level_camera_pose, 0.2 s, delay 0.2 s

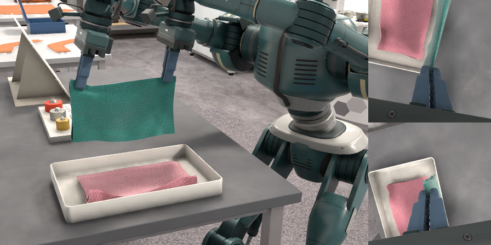R -226 282 1036, -27 96 -10, -38 -1 93, 4. L -36 286 1114, -19 98 -8, -39 0 92, 4. Base. Camera 1316, 0 34 94, 100 -1 0
R444571509473596490462499593004 L491571528481598492461500592004 B500500500

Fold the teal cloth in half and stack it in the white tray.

R443571509473596490462499592001 L491571529481598492461500592000
